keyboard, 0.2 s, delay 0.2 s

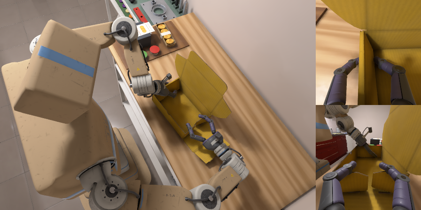R 219 859 348, -59 7 80, 81 0 59, 56, tips 0 -38 146, 0 34 146. L 129 913 544, 61 69 39, 57 -4 -82, 24, tips 0 20 146, 0 -21 147. Base. Camera 936, 5 90 44, 100 -6 0

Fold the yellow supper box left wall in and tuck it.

L> a1 r4 w4 i3 q1 l2 x18 thumb 0 -7 -3 index 0 9 -4
